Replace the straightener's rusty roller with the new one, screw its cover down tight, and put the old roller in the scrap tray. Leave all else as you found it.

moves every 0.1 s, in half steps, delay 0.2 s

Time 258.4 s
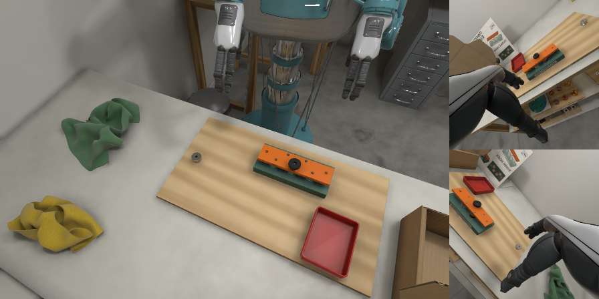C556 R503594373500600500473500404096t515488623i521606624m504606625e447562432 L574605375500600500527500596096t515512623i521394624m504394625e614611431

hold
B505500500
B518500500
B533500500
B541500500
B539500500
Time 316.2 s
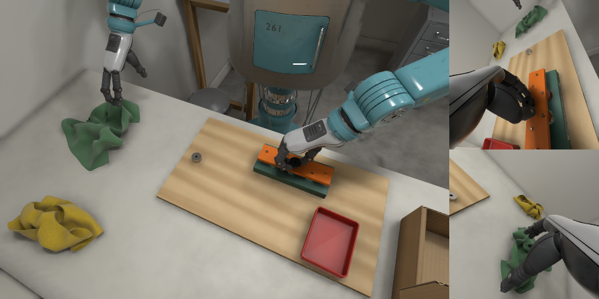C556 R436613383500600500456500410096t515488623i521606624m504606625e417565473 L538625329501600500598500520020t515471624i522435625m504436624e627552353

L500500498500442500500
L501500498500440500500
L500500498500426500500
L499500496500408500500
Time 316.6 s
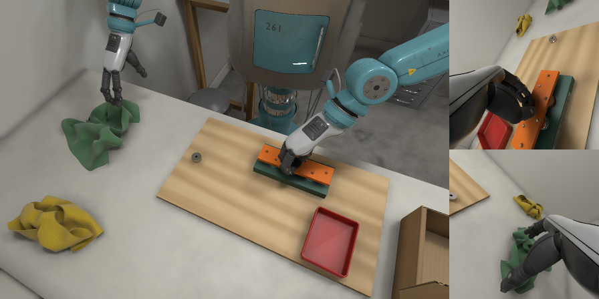C556 R436613383500600500456500410096t515488623i521606624m504606625e417565473 L538625330501600500581500559020t515470624i522435625m504436624e623546354

L499498496500394500500e434500490
L500498498498388500500
L500498498498386500500e399500498
L501498498500386500500
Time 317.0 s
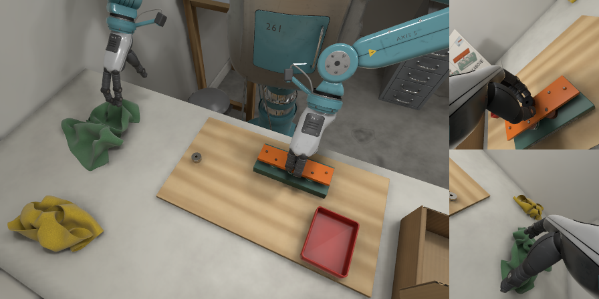C556 R436613383500600500456500410096t515488623i521606624m504606625e417565473 L538625329500600500520500598020t515471624i522436625m504436624e611547352

L501498498500386498500e402516505
L502502500500386498500
L500500500500386498500e418528512
L500500500502386500500t503486497i499508498
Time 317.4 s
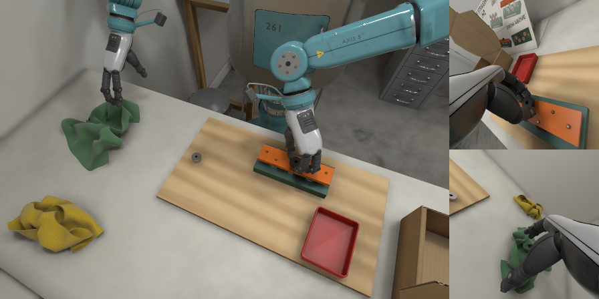C556 R436613383500600500456500410096t515488623i521606624m504606625e417565473 L538624329500600500441500581020t515471624i522436625m504436624e591550352

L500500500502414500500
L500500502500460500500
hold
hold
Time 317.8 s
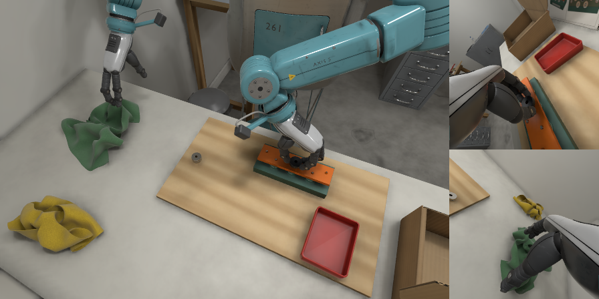C556 R436613383500600500456500410096t515488623i521606624m504606625e417565473 L538624329500600500406500533020t516471624i522435625m504436624e581556354

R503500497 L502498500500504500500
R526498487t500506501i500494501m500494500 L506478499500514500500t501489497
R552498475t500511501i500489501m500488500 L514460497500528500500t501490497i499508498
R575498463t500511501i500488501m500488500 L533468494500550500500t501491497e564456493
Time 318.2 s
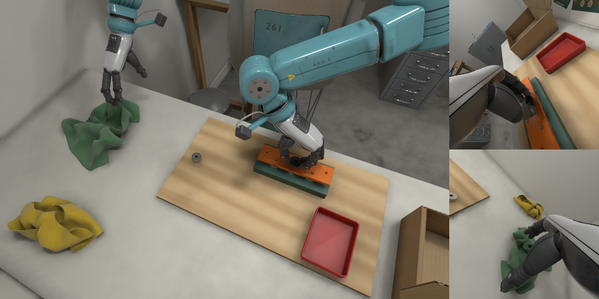C556 R438613382500600500456500410096t515489623i521604625m504605625e417568470 L539622329500600500407500537020t516471624i522435625m504436624e582554354

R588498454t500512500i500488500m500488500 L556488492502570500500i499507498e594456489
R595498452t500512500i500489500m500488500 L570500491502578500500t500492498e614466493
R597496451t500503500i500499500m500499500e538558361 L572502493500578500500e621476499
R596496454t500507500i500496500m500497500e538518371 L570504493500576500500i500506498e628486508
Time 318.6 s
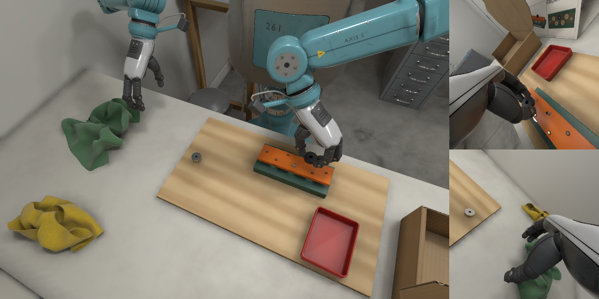C556 R456613373500600500456500410070t515504624i521588626m504590625e419590446 L549618327500600500434500575020t516471624i521435625m504436624e600546352

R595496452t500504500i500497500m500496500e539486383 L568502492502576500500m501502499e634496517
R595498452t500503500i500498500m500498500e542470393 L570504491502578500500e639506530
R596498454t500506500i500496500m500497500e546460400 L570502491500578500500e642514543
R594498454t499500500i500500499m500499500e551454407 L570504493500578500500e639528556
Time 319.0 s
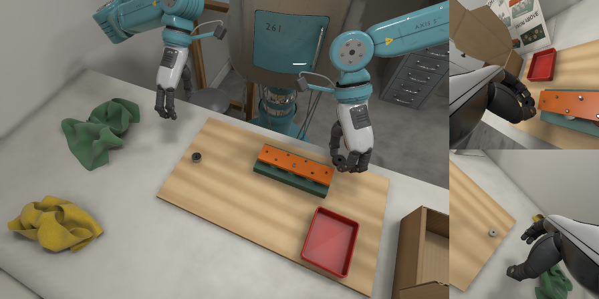C556 R476612363500600500456500410061t515510624i521585626m504585625e428589420 L564619326500600500485500599021t515471624i522436625m504436624e629544356

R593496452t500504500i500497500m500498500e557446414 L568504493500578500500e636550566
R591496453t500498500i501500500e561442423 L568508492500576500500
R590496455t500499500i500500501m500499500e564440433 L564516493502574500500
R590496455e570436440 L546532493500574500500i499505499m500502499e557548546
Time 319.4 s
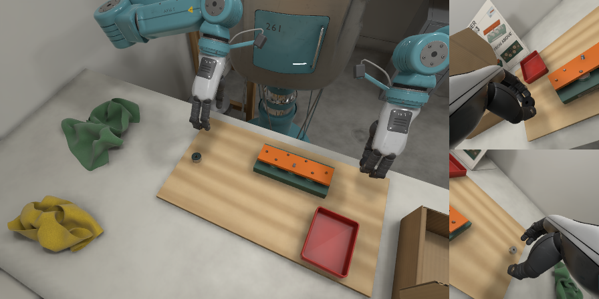C556 R496611353499600500456500410057t515512624i521583625m504584625e440578401 L579620324500600500541500591021t515471624i522436625m505436624e656553369

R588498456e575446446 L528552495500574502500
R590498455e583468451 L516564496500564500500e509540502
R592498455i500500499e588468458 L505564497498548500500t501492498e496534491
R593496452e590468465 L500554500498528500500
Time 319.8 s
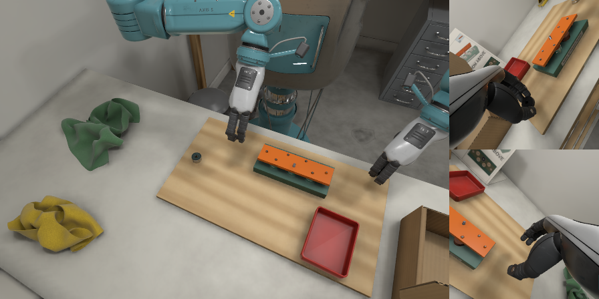C556 R515611343499600500455500410058t515511624i521584626m504584625e457567389 L586630323500600501581500559021t515471624i521435625m504435624e664561374

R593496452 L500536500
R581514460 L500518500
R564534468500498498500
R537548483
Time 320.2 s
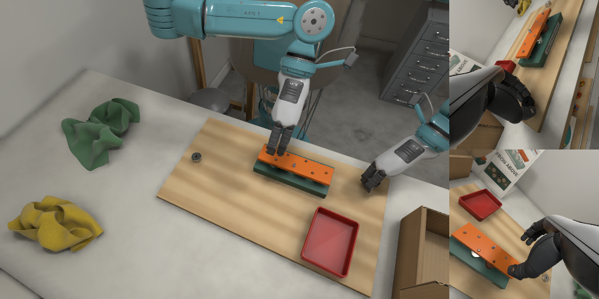C556 R535611334500600500455500410058t515511624i521584625m504584625e477564382 L586638323500600500587500549021t516471624i521435625m504435624e662565372

R513554495
R500538500
R500516500
hold
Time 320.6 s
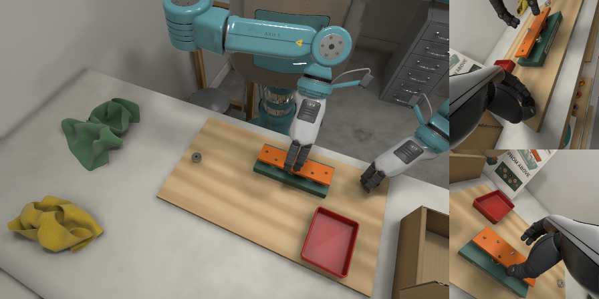C556 R539621331500600500456500410058t515511624i521584625m504584625e482570381 L585638323500600500587500549021t516471624i521435625m504435624e662565372

hold
R498518499 Lt500494498
R500534498500502500500 Lt500497500i500502500m500501500
R500538498 Lt500501500i500499500m500499500
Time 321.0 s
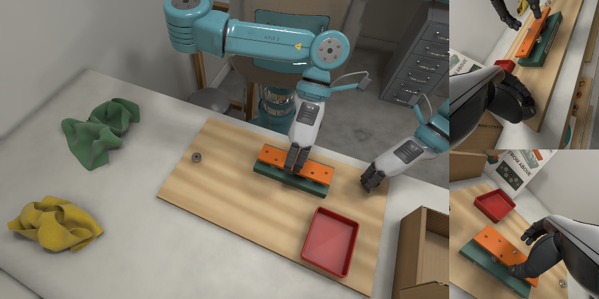C556 R539623331500600500456500410058t515511624i521584625m504584625e482571381 L586638323500600500587500549021t516471624i521435625m504435624e662565372

R500530500 L500498500t500501500
R500518500 L500480500t500502500i500498500m500498500
L500460500t500502500i500497500m500497500
L502442500t500504500i500495500m500495500
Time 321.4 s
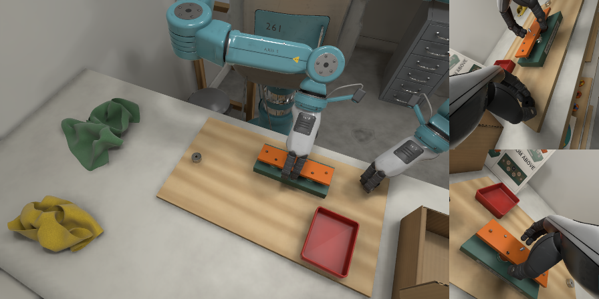C556 R539629331500600500455500410058t515511624i521584625m504584625e482575381 L585636323500600500587500549024t515473624i521434626m504434624e663565373

L501434498t500507500i500493500m500493501
L500434498
L500442500
L500464500
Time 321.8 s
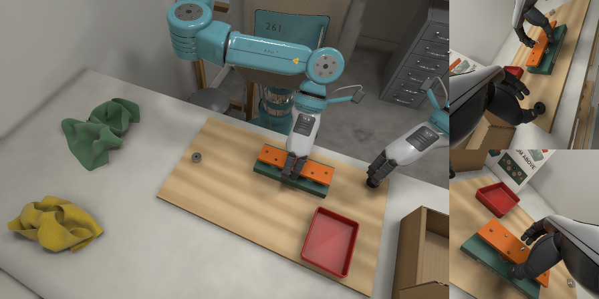C556 R539629331500600500455500410058t515511624i521584625m504584625e483575381 L586623323500600500587500549037t515479624i521427626m504427625e664562375

Lm500499500
hold
hold
Rt500502500i500497500m500497500 L500500500500502500500
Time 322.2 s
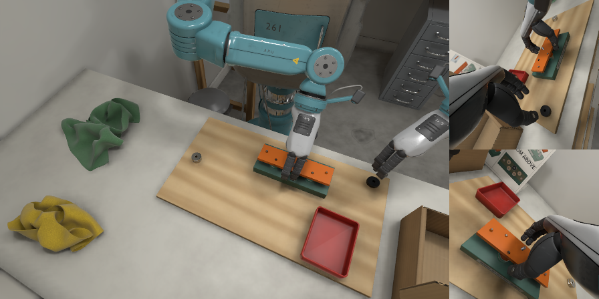C556 R539629331500600500455500410058t515511624i521584625m504584625e483575381 L586619323500600500587500549039t515480624i521426626m504426625e665561376

Rt500508500i500491500m500491500
Rt500512500i500487500m500488500
Rt500511500i500488500m500488500
Rt500501500i500499500m500499500
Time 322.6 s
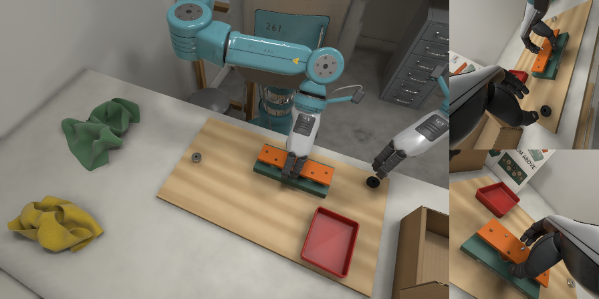C556 R539629331500600500455500410045t515517625i521576625m504576626e483575381 L586619323500600500588500548040t515480624i521426626m504426625e665561376

Rt501508498i500497499m500499498
Rt501516497i499493498m500497498
Rt502519496i499489498m500495498
hold
Rt501519496i500486498m500492499
hold
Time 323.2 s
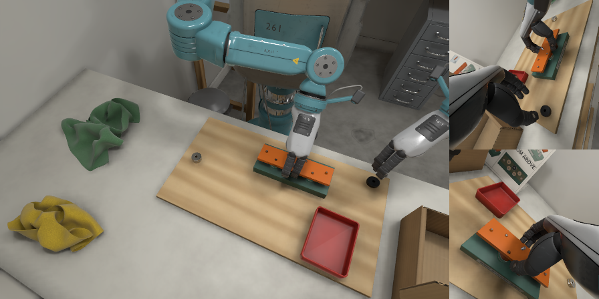C556 R539629331500600500456500410040t515520624i521574625m504575625e483575381 L586619323500600500588500548040t515480624i521426626m504426625e665561376

Rm500492498
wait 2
Lt500504501i499495501m500504498
Lt500513502i498485502m500517488
Lt500524501i496475500m501529468
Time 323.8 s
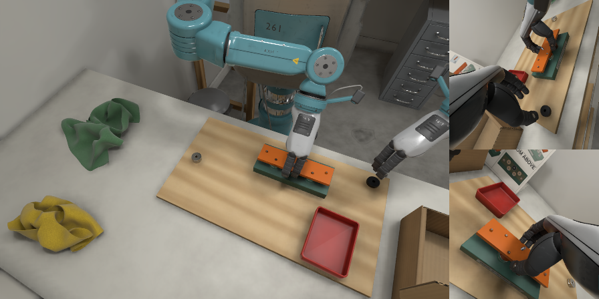C556 R539629331500600500455500410040t515519624i521573626m504574625e483575381 L586619323500600500588500548040t515481624i521426626m504426625e665561376

Lt500526498i495475497m502525458
Lt500520497i496483496m502513463
Lm501503484
Li499497499m500502493
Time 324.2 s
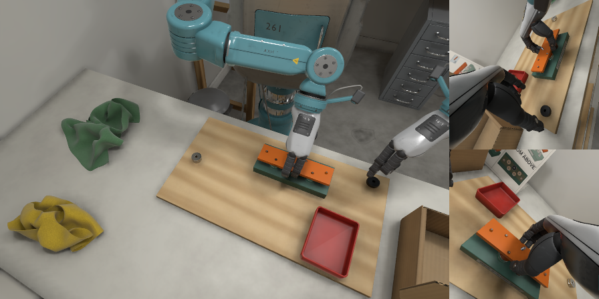C556 R539629331500600500455500410040t515519624i521573626m504574625e483575381 L586619323500600500588500548063t515505625i517399625m506455588e665561376

Lm500500496
R500498500 Lt500498501i500503501
R500486500 Lt500492502i500508502m500499498
R500472500 Lt500486501i500511501
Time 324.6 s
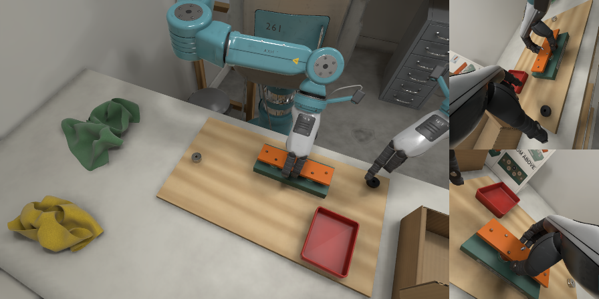C556 R539629331500600500455500410040t515519624i521573626m504574625e483575381 L586619323500600500588500548072t515512623i515395624m506457575e665561376

R500456500 Li500512501
R495448503 Lt501490500i500511500
R465456517 Li500511500
R432470533 Lt500497498i500511500
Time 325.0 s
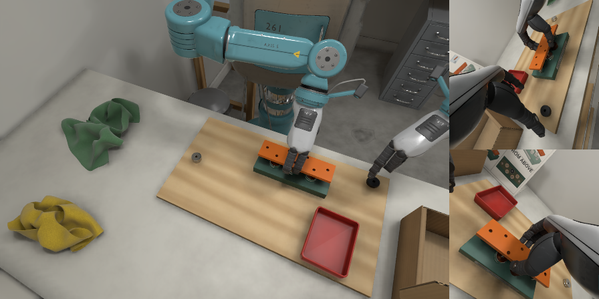C556 R539622331500600500456500410040t515519624i521573626m504574625e482571381 L586619323500600500588500548052t515499626i515408626m506456574e665561376

R408486545 Lt500492500i500511500
R399496550e397494534 Lt499489500i499512500
R397502552e394494545 Lt500489500i500505500
R397502552e401498551 Lt500490500i500506500
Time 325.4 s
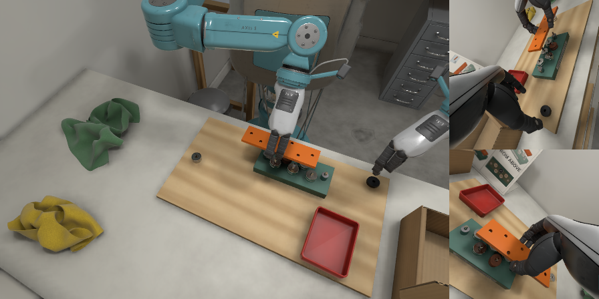C556 R524617339501600500456500410040t515519624i521573626m504574625e463569386 L586619323500600500588500548038t515492625i515421626m506456574e665561376

R397502552e402500561 Lt500491500e498492499
R397502552e406500570 Lt500500499i500507499m500500499
R397502552e407500583 Lt500500499i500501500m500500501
R397502552e415502591 L496500501500496500500t500500499i500501500m500500501
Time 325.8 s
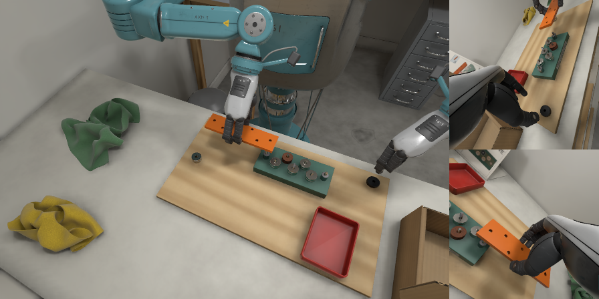C556 R503617350501600500456500410040t515519624i521573626m504574625e442569399 L586619323500600500588500548023t515480625i515428626m506456574e665560376

R397502552e420500602 L478502501500486498500t500494500i500503500m500500499
R397502552 L457502502500476498500t500499501i500499500m500500499
R397502552 L445502503500468500500i500500499
R397502552 L441502502500466502500t500499500i500498500m500500501
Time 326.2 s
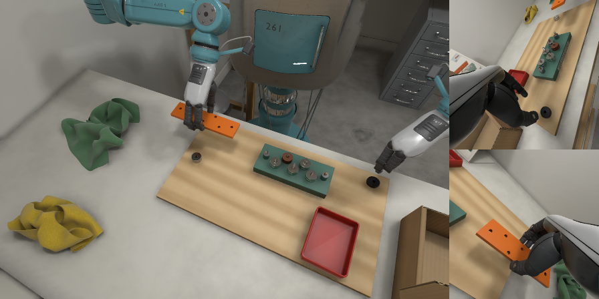C556 R481617361500600500456500410040t515519624i521573626m504574625e424569421 L583619323500600500584500554020t515479624i516431626m506456574e662558373

R397502552 L441502502500466502500t500498500
R397502552 L441502502500464500500t500498500
R399500551 L439502505500464500500
R401500549 L441502504500464500500
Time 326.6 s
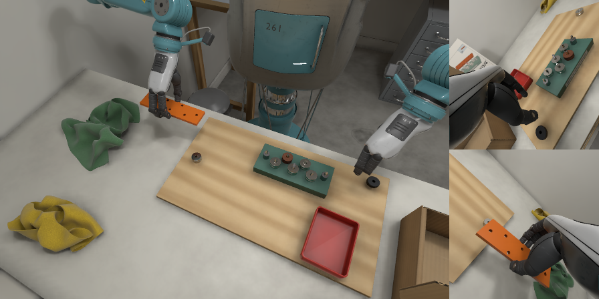C556 R459618372500600500456500410040t515519624i521573626m504574625e416570449 L570619323500600500568500573020t515478624i516429625m506457574e652555365

R413500542 L445502503500468500500
R434502533 L451500502498472500500e441486471
R464500519 L471502501499482502500
R487500507
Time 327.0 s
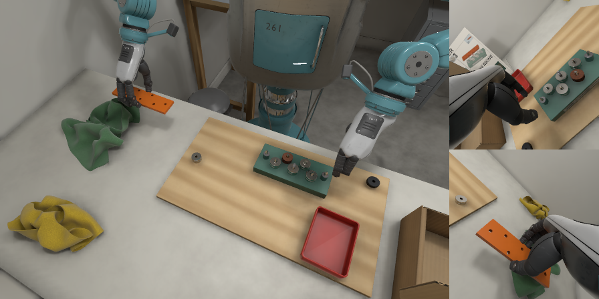C556 R439618382500600500456500410040t515519624i521573626m504574625e417569471 L558620324500600500548500587020t515478625i516429625m506457574e639553357

hold
L500500500
L495500503
L479502513
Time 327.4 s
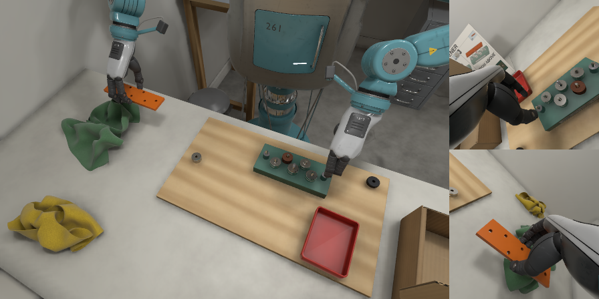C556 R436618383500600500456500410040t515519624i521573626m504574625e417569473 L556620324500600500543501590020t515478625i516429625m506457574e637552356

L461502526
L446504538
L438504542e434494481
L438508542501502498500e432492484
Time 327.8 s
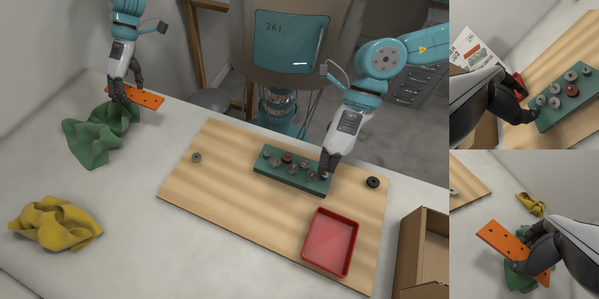C556 R436618383500600500456500410040t515519624i521573626m504574625e417569473 L550620328499600499544501590020t515478625i516429625m506457574e630552354

L444512539e437498487
L463524526e458510490
L484536512e477522491
L497538503500500502500e492522494
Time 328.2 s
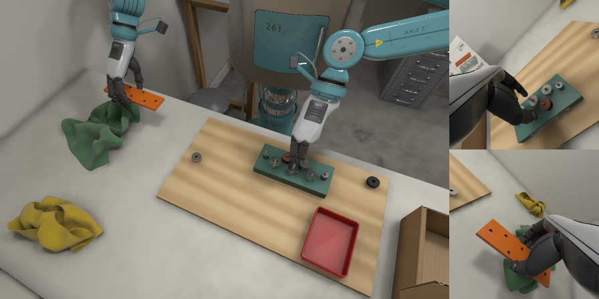C556 R436618383500600500455500410040t515519624i521573626m504574625e417569473 L537622336501600500545500590020t515478625i516429625m506457574e618552351

L500530500
L500524502
L500520500
Ri499487497m501494499 L500512498
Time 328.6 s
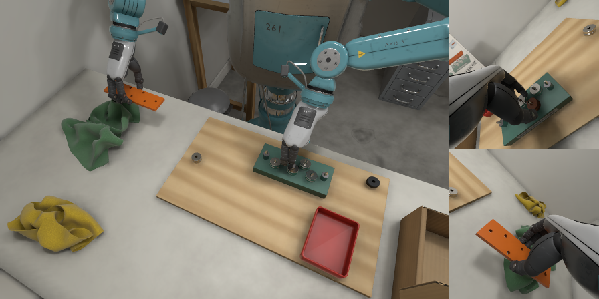C556 R436618383500600500456500410040t515519624i521573626m504574625e417569473 L537630337500600500544500590020t515478625i516429625m506457574e616556350

hold
hold
L500500502
Lt500497500i500503500
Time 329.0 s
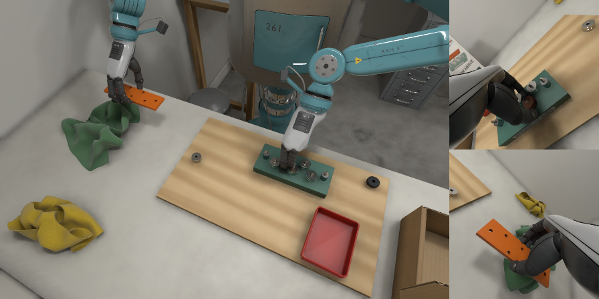C556 R436618383500600500455500410040t515519624i521573625m505574626e417569473 L536632337500600500544500590020t515478625i516429625m506457574e616557350

Lt500491500i500508500
Lt500496500i500505500
Lt500494499i500505499m500500499
Lt501491497i501509497m500500497
